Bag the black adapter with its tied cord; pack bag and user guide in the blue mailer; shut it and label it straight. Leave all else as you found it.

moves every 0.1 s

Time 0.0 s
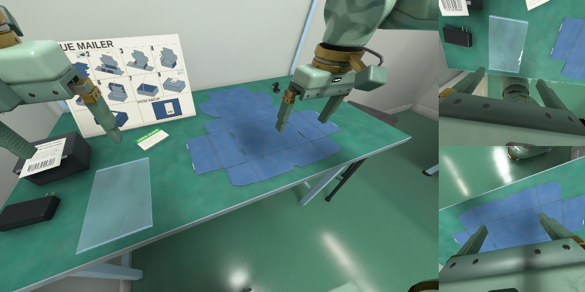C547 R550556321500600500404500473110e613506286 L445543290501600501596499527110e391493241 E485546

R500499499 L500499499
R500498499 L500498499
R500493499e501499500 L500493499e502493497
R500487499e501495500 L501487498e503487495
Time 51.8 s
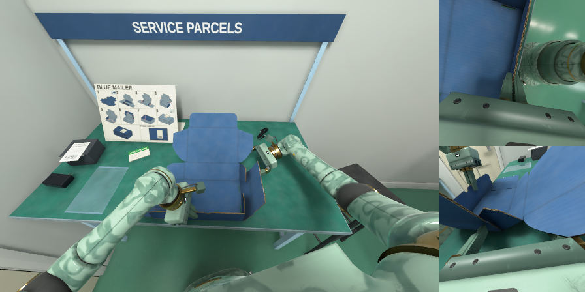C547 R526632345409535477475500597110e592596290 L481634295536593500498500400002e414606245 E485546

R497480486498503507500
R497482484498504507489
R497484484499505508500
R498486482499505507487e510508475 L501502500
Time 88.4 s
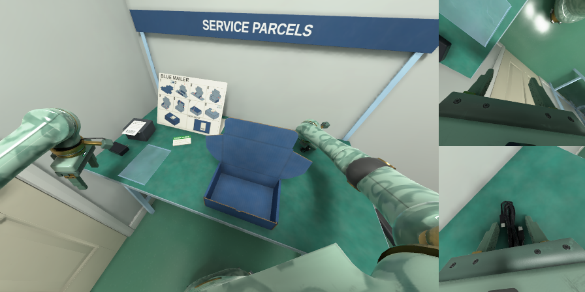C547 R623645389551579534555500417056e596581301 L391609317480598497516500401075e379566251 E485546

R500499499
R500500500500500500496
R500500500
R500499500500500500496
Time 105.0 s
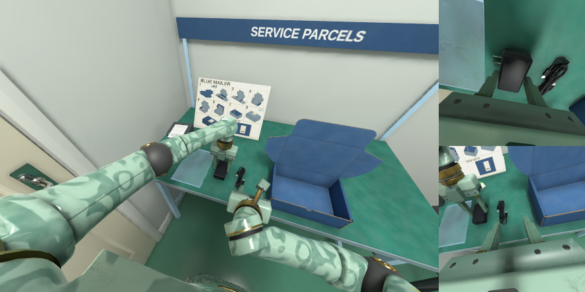C545 R527618314524560576595500470047e581604253 L504642352493598480595500469053e457577314 E516545

hold
hold
hold
L500499500
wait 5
L500499499500500500519
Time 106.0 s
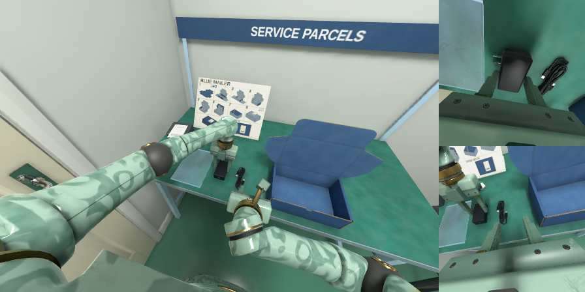C545 R527618313524560576595500470047e581604253 L504642352493598480595500469053e457577313 E516545

hold
hold
hold
hold
L499490500501503500500
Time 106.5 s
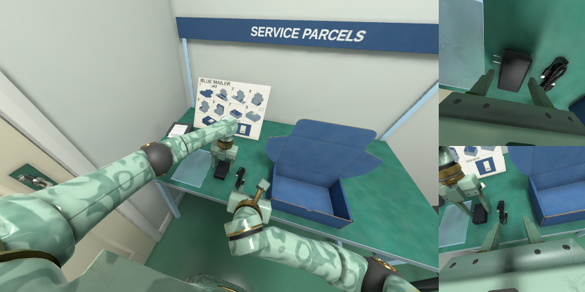C545 R527618313524560576595500470047e581604253 L505642352493598480595500469072e457577313 E516545

L498474499501507499495
L498471498501516498500
L498480496501526497495
L499488495501532496500
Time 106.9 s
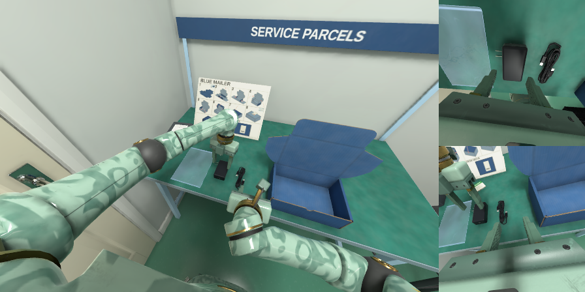C545 R527618314524560576595500470047e581604253 L504633352492598484586498448063e452575315 E516545

L499492496501534496495
L499495496501535496500
L499496496501535496495
L499495496501534495500
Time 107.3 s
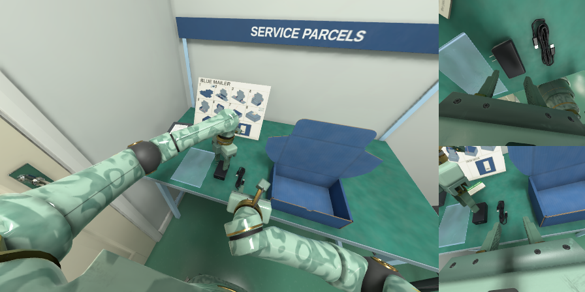C545 R527618314524560576595500470047e581604253 L503630350492599490549496413053e448577315 E516545

L499495496501534495495
L499496495502535496500
L500496495502534496495
L500495495501534496500
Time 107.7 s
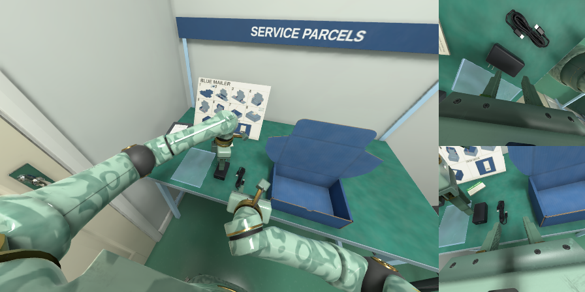C545 R527618314524560576595500470047e581604253 L503628348496600497501497400043e443580313 E516545

L499496495501534496495
L500497497501526497500
L500498499501512498495
L500499499
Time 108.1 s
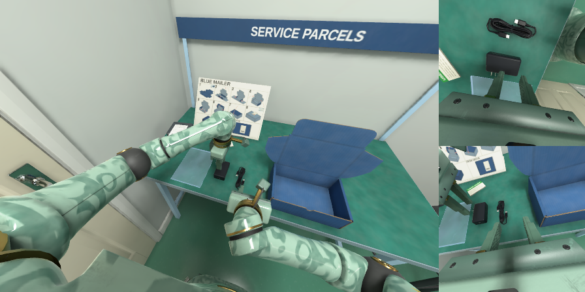C545 R527618314524560576595500470047e581604253 L503627347500600500465500406033e440581312 E516545

L500500499500500500495
hold
Le506509495
Le511518489
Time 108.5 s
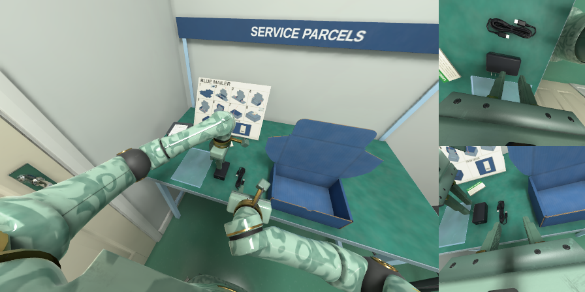C545 R527618313524560576595500470047e581604253 L503627347500600500465500406028e441583312 E516545

L500500500e515522485
L501499500e518521483
Le520520482
Le522518482
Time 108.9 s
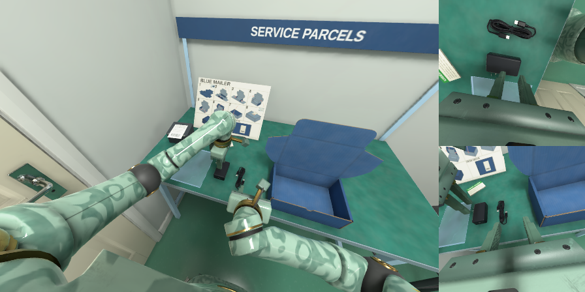C545 R527618313524560576595500470047e581604253 L503627347500600500465500406028e448592305 E516545

Le520515483
hold
hold
hold
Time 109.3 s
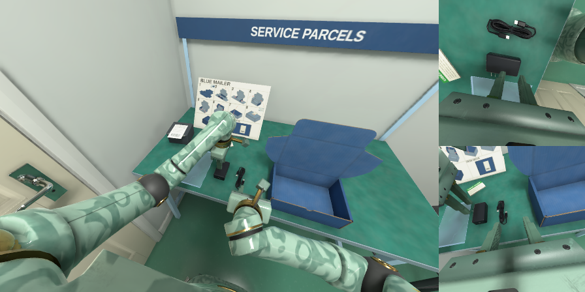C545 R527618314524560576595500470047e581604253 L503627347500600500466500406028e453595301 E516545

B499502500
B497509502
B494519504
B490530506
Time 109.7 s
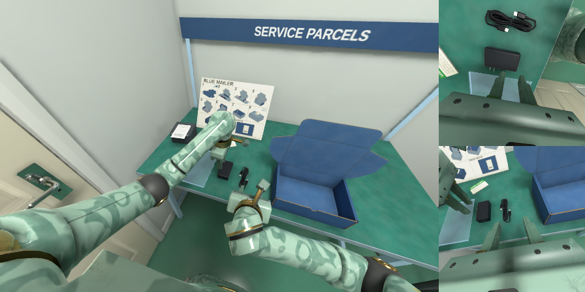C545 R527618314524560576595500470047e582604253 L503627347499600500466499406028e454595301 E516545

B488538507
B486542508
B486543508
B486540508
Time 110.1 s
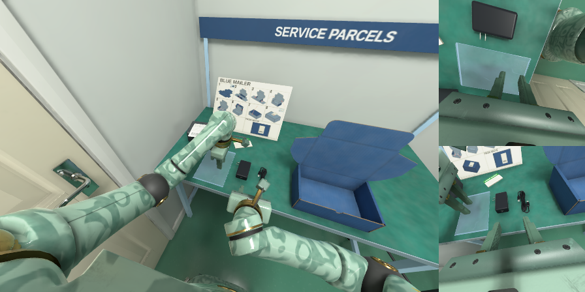C545 R527618314524560576595500470047e584604253 L503627347500600500466500406028e456595301 E516545

B488535507
B491527505
B495516503
hold
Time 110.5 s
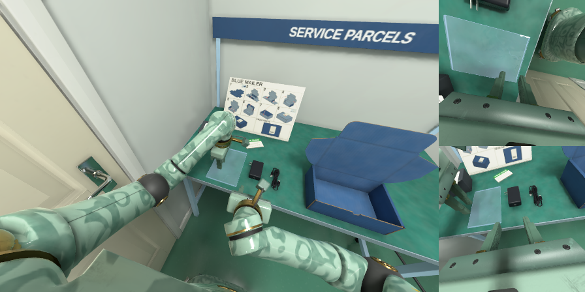C545 R528618313525560576595500469047e582604253 L503627347500600500466500406028e454595301 E516545

hold
hold
hold
hold
